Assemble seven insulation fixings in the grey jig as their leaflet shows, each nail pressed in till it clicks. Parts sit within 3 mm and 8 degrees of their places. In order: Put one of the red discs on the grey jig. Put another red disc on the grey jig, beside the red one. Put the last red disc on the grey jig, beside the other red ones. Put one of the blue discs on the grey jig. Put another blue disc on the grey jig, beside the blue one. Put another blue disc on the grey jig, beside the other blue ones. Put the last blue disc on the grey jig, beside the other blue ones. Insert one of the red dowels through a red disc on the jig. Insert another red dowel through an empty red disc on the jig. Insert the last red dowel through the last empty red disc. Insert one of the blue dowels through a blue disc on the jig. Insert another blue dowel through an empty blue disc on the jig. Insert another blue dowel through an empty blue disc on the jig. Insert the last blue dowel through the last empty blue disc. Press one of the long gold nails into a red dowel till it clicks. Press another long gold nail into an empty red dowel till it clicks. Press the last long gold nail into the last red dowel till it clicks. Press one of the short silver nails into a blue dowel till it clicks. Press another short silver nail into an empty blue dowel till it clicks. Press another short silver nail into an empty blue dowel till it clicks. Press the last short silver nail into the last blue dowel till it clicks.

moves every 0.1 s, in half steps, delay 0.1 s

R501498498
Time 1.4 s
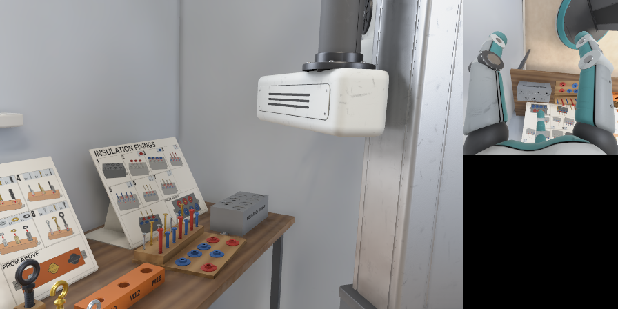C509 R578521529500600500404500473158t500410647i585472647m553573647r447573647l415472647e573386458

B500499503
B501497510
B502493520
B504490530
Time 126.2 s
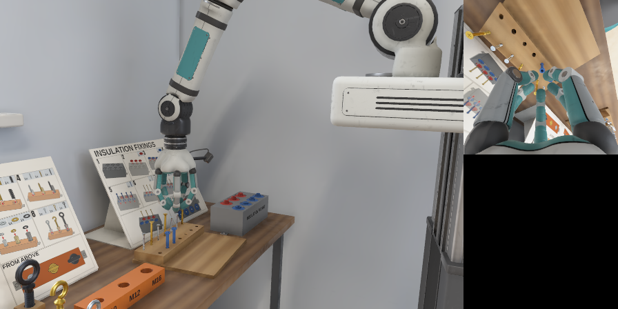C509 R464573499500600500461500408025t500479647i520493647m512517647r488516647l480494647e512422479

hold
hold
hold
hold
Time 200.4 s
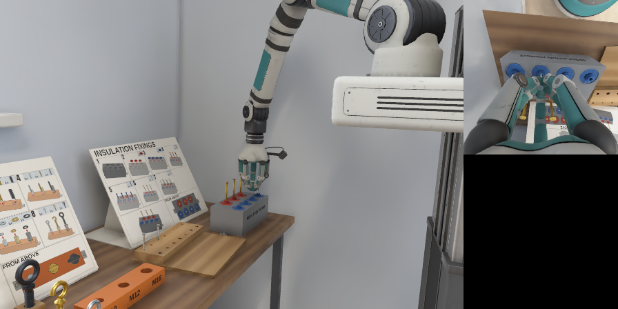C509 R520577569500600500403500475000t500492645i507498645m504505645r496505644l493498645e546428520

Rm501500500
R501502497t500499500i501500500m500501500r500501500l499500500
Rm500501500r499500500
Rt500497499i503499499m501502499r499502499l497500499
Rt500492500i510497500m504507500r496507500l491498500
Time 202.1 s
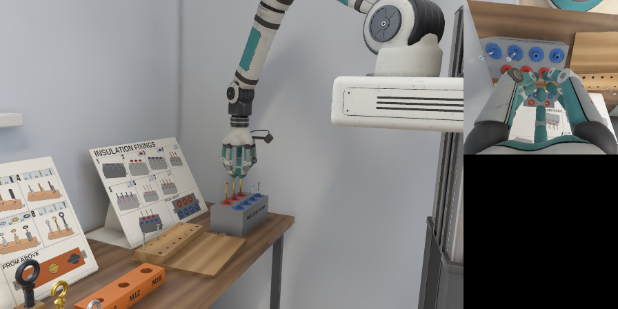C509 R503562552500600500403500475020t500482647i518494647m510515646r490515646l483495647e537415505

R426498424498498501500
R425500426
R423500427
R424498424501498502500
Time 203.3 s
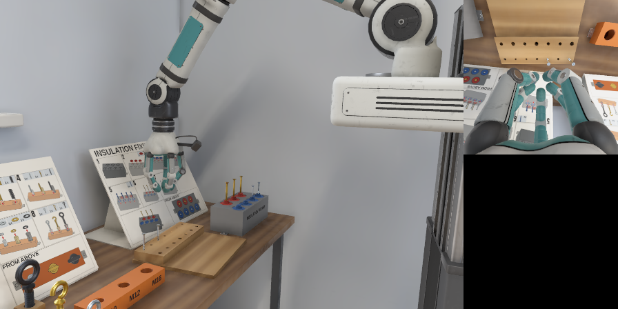C509 R453566505501600500404501472020t500482647i518494647m510515646r490515647l483495647e511425479

R496540495
R503520501
R504504500
hold
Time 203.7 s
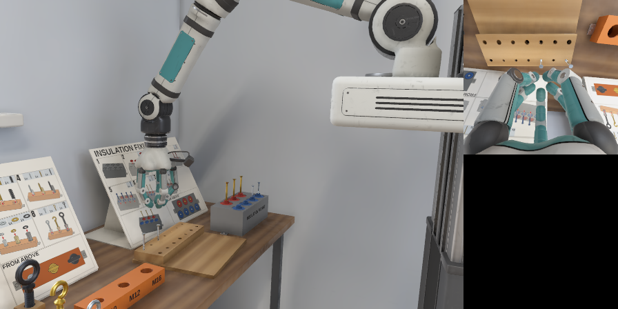C509 R451573503500600500404500472020t500482647i518494647m510515646r490515647l483495647e509429479

hold
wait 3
R503498503
hold
hold
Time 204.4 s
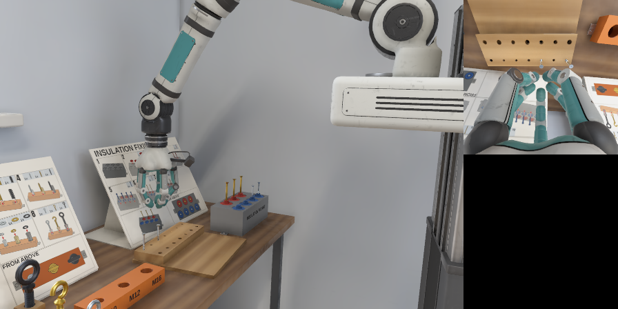C509 R452573504500600500404500472020t500482647i518494647m510515646r490515647l483495647e509429479

hold
R508524499
R512548498
R511560496
R507556497
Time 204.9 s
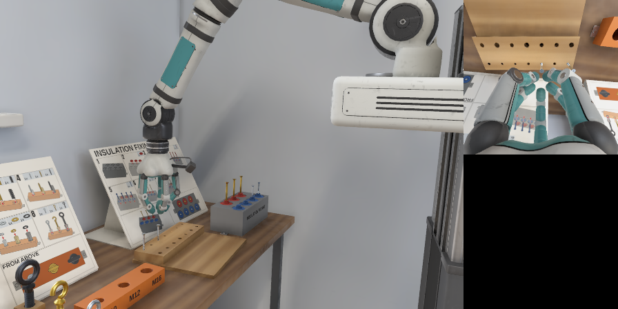C509 R453580503500600500404500472020t500482647i518494647m510515646r490515647l483495647e507435480

R506542498
R503522501
R501508502
hold
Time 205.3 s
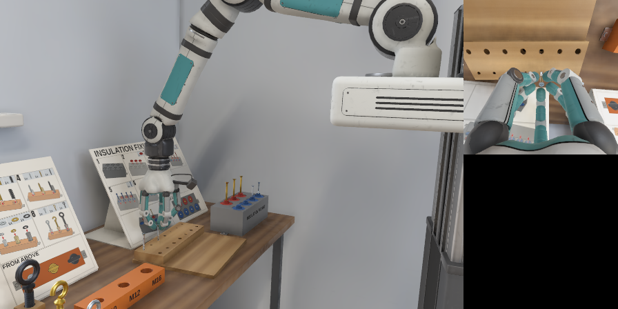C509 R453588503500600500404500472020t500482647i518494647m510515646r490515647l483495647e505440481

hold
Rt500502500i498501500m500499500r501499500l502500500
Rt500505500i494502500m498496500r503496500l505501500
hold
Rt500505500i494502499m497496500r503496500l505502500
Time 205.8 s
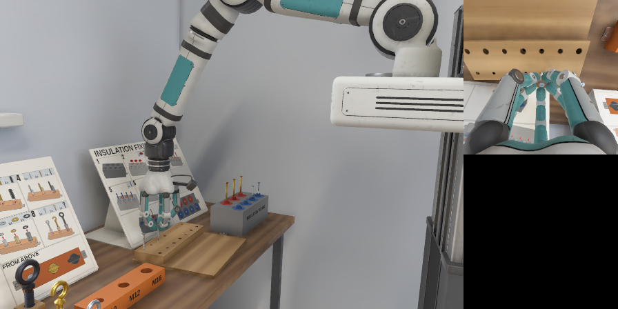C509 R453588503500600500404500472014t500486647i514496647m509513647r491512647l486495647e505440481

Rt500504500i495501499m497496500r503496500l505502500
Rt500502499i496501498m498497498r502497498l504501498
Rt500507496i489503494m494492494r506491494l510503494
Rt500505497i492503495m496494496r504494495l508502495
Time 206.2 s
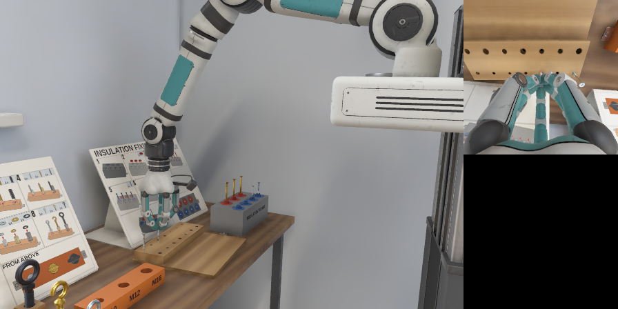C509 R453588503500600500404500472008t500488647i511496647m507510646r493510647l489496647e505440481

Rt500508495i488504493m494491494r507491493l511504493
Rt500510494i484506489m492488491r509487490l515505490
Rt500510493i483506488m491488490r510487489l516505489
R503490501t500510494r510487489
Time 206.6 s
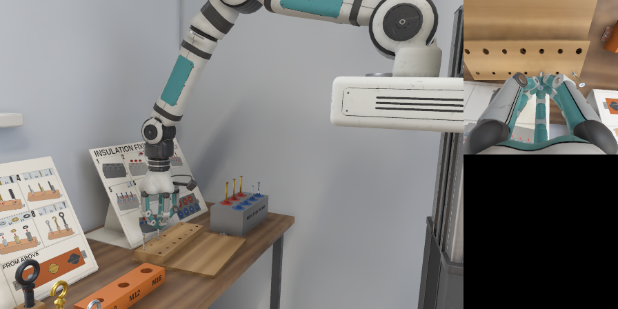C509 R453588503500600500404500472000t500492644i507497644m505506643r495506644l492498645e505440481

R503484501r510487489l516505488
R503488501t500510494i483506488m491488490r510486489l517505488
R502494499t500510493
Rt500511493i483507487m490488489r510485488l517505487
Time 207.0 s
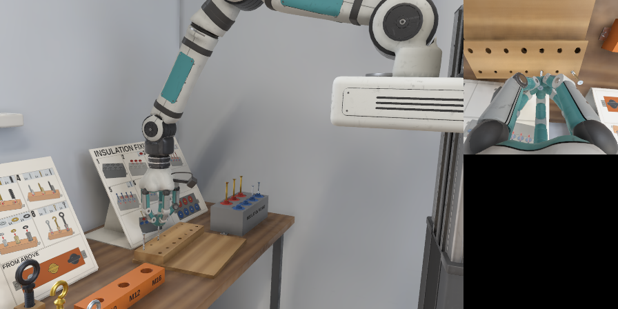C509 R454586503500600500404500472000t500492644i506497644m505506643r496506644l492498644e505438481

hold
R503496501
R503486501
R503474501
R503458501
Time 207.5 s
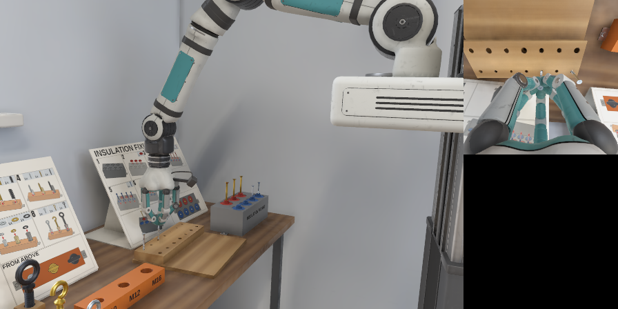C509 R453584503500600500404500472000t500492644i506497644m504506643r496506644l492498644e506436481

R503442501
R510426505
R524420512
R552444529
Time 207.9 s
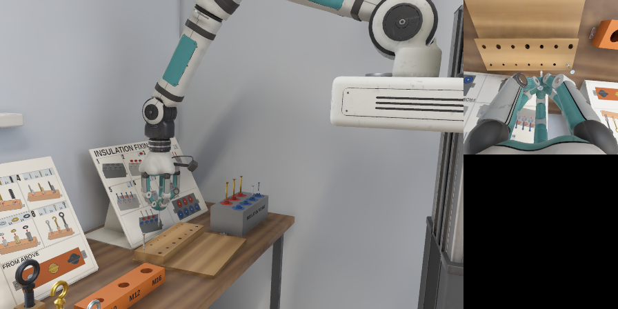C509 R454573503500600500404500472000t500492644i506497644m504506643r496506644l492498644e509427480

R580476546
R594494556
R596498555500502500500
R595498553
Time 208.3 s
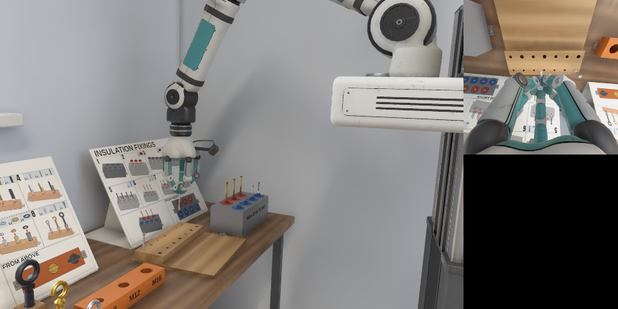C509 R469566512500600500404500472000t500492644i506497644m504506643r496506644l492498644e518417485

R595498553
R594500556
R591500559501502497500i482506487m490489490r509485488l517506487
R583498567
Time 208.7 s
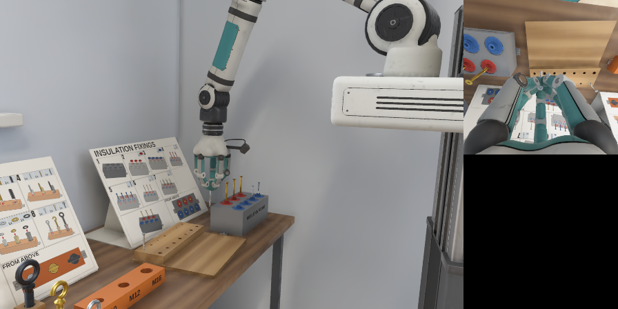C509 R492566526499600500404499473000t500492644i506497644m504506643r496506644l492498644e530413496

R575498574500502500500
R564500583500502500500
R554500586
R543498580
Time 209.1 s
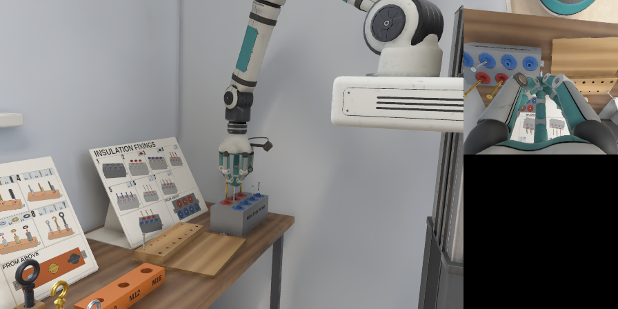C509 R508566543499600499403499475000t500492644i506497644m504506643r495506644l492498644e539414506

R536498566
R525504544
R514508527
R507506512
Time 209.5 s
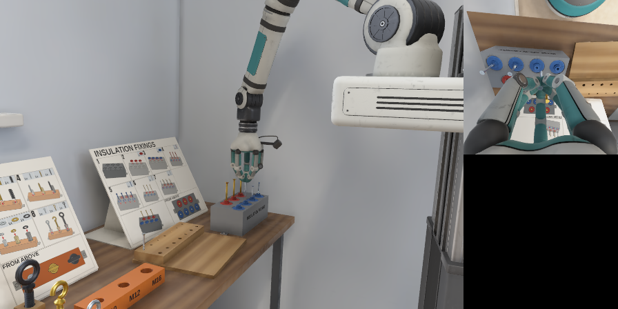C509 R514567556500600499403499475000t500492644i506497644m504506643r495506644l492498644e543418511

hold
hold
hold
hold
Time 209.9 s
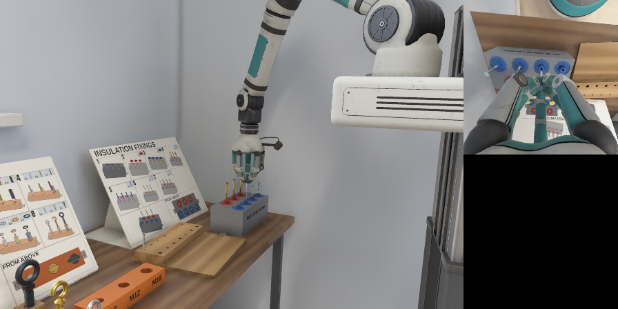C509 R515567557500600500403500475000t500492644i506497644m504506643r495506644l492498644e543418512

hold
hold
R500498496
hold
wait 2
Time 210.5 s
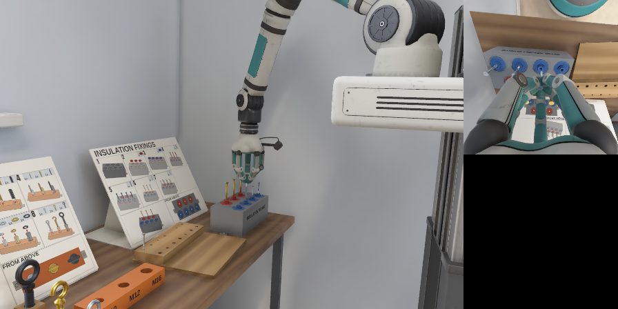C509 R515567557500600500403500475000t500492644i506497644m504506643r495506644l492498644e543418511

R500504500
R500510500
R501512497
R501512497
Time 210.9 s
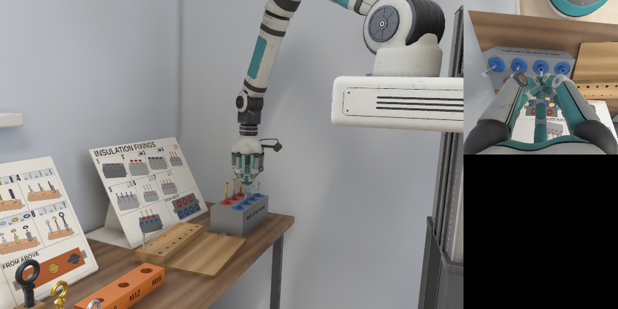C509 R514569557500600500403500475000t500492644i506497644m504506643r495506644l492498644e543419512

R502512499
R502512499
R501514497
R501516497
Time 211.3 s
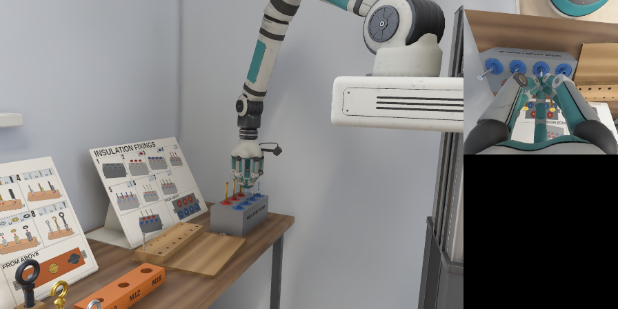C509 R514572557500600500403500475000t500492644i506497644m504506643r495506644l492498644e542422513

R502520495
R502522495
R501522497
R500526496
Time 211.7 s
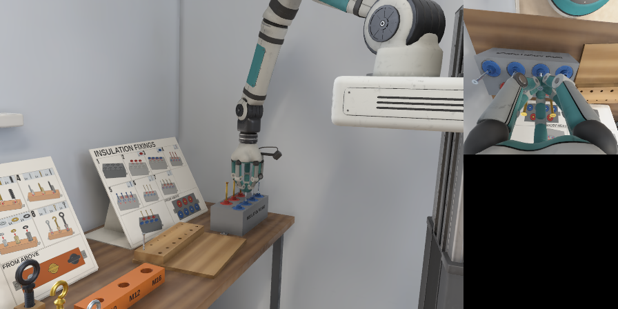C509 R514576557500600500403500475000t500492644i506497644m504506643r495506644l492498644e541424514

hold
Rm491487490r510486489
R503512497
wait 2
R505506496
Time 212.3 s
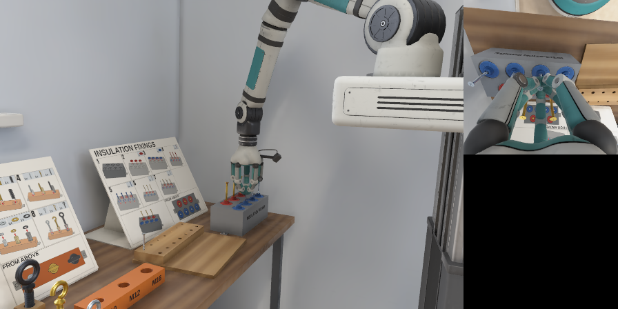C509 R514577557500600500403500475000t500492644i506497644m504505643r496506644l492498644e541425515

R505502496t500508495i487505491m493491492r508489492l513504491
R503502497t500503498i495502497m497497497r503496497l505501497
Rt500499500i500499500m500500499r500500499l500499500
Rm501500500r500501500
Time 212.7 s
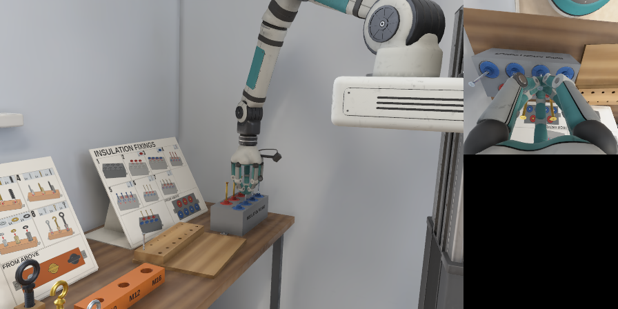C509 R514577557500600500403500475001t500491644i507496645m505506643r495507644l491497644e541425515

Rt500499500i501500500m501500500r500501500l499500500
Rm500501500r500501500
Rt500497500i503500500m502503500r498502500l497500500
Rt500492500i509499500m505507501r494506500l492498500
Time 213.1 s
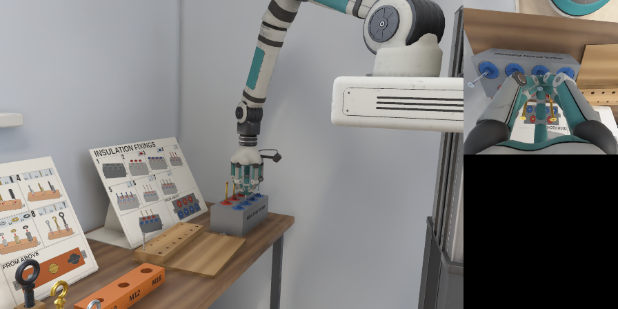C509 R514577556500600500403500475003t500490645i508496645m506507643r495508644l490497645e541425515

R501498497t500490501i511499501m507508502r493508501l490497501
Ri509499502m505506503r495506502l493498502
R501494497t500498501i504500502m502502502r498502502l498499502
R501472497i501500501
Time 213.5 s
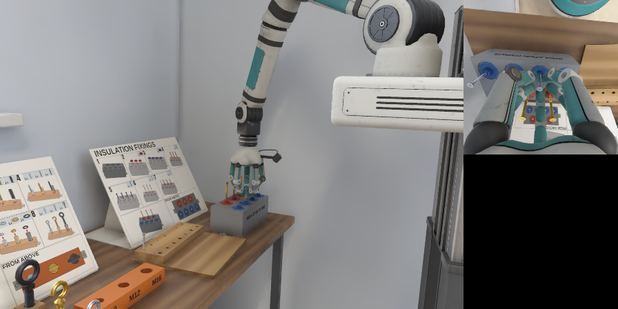C509 R514577556500600500403500475022t500480646i518495646m512515646r488515646l481495646e541425515

R499448496t500501501m499500501
R485432484
R469432465t500501501i499499500r501500501
R446454444
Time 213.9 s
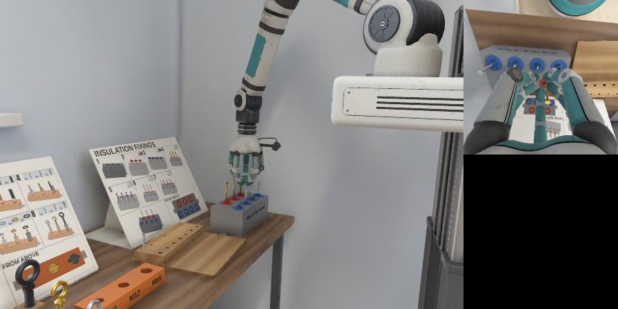C509 R511564553500600500403500475020t500481647i518495646m511515647r489514646l483495647e542415508

R429484427
R424498420
R424498420
R425498422500498500500
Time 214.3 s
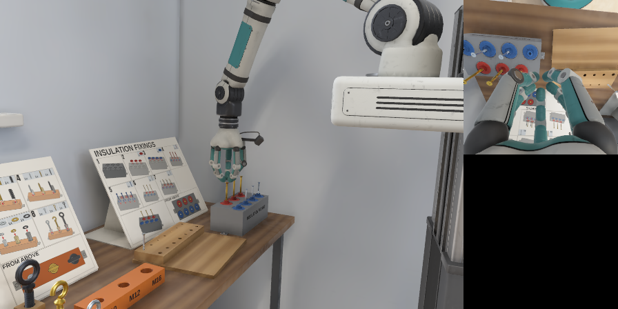C509 R496562538500600500403500475020t500482647i518494646m511515647r489515647l483495647e535413501

R425498422
R425498422
R425498422499498503500
R425500422
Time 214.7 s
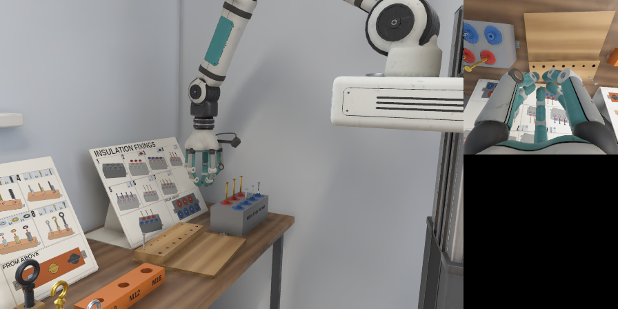C509 R477562519500600501404500473020t500482647i517494646m511515647r489514647l483495647e523413488

R425500422
R423498422
R425498422498498501500
R426498424
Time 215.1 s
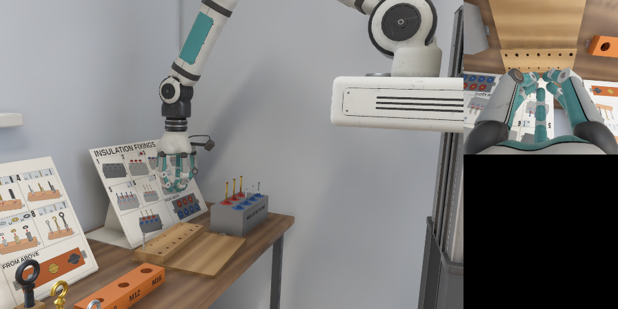C509 R460562502500600500404500473020t500482647i517494646m511515647r489514647l483495647e515417477

R426502425
R440522437
R457540454
R478546476
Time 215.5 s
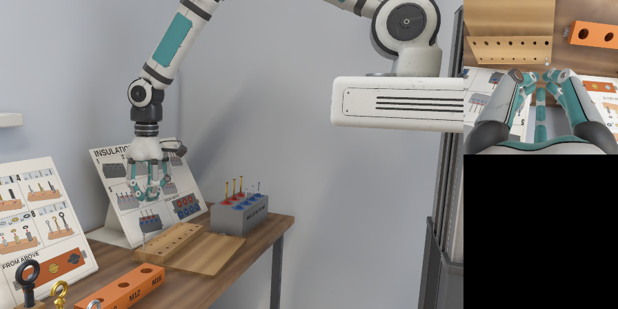C509 R446567488501600500404501472020t500482647i517494646m511515647r489514647l483495647e507424470

R495540493
R503522501
hold
R503498501
